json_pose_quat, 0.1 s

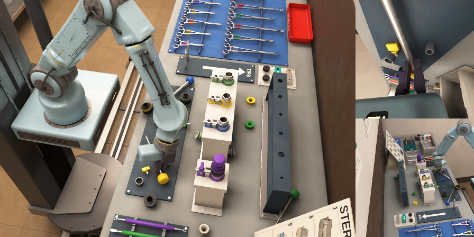R 453 -199 30, -10 -32 -94, 83 49 -25, 8. Base. Camera 605 -710 917, -12 62 -77, 98 20 0
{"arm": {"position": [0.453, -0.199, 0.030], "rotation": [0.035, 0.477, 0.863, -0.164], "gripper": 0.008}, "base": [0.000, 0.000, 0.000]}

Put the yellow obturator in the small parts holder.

{"arm": {"position": [0.453, -0.199, 0.027], "rotation": [0.038, 0.480, 0.860, -0.167], "gripper": 0.000}}
